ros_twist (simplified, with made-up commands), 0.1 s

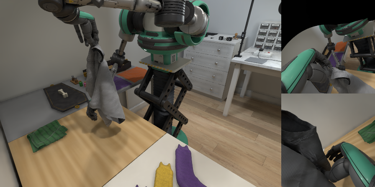R 496 46 894, 27 95 -18, 96 -27 0, 37, tips 15 21 124, 21 73 126, 4 73 125, -13 74 122, -27 76 110. L 480 73 1203, -24 -19 -95, 73 61 -31, 0, tips 16 -44 122, 21 -57 126, 4 -54 124, -12 -51 122, -28 -53 109. Base. Camera 772 616 1330, -59 -63 -50, -71 70 -5

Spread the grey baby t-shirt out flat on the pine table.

right_twist: {linear: {x: 0.000, y: 0.000, z: 0.000}, angular: {x: 0.00, y: 0.00, z: 0.00}}
right_gripper: {position: 0.037}
right_thumb: {thumb_x: 0.000, thumb_y: 0.000, thumb_z: 0.000}
right_index: {index_x: 0.000, index_y: 0.000, index_z: 0.000}
right_middle: {middle_x: 0.000, middle_y: 0.000, middle_z: 0.000}
right_ring: {ring_x: 0.000, ring_y: 0.000, ring_z: 0.000}
right_little: {little_x: 0.000, little_y: 0.000, little_z: 0.000}
left_twist: {linear: {x: 0.000, y: 0.000, z: 0.000}, angular: {x: 0.00, y: 0.00, z: 0.00}}
left_gripper: {position: 0.000}
left_thumb: {thumb_x: 0.000, thumb_y: 0.000, thumb_z: 0.000}
left_index: {index_x: 0.000, index_y: 0.000, index_z: 0.000}
left_middle: {middle_x: 0.000, middle_y: 0.000, middle_z: 0.000}
left_ring: {ring_x: 0.000, ring_y: 0.000, ring_z: 0.000}
left_little: {little_x: 0.000, little_y: 0.000, little_z: 0.000}
cmd_vel: {linear: {x: 0.000, y: 0.000}, angular: {z: 0.00}}
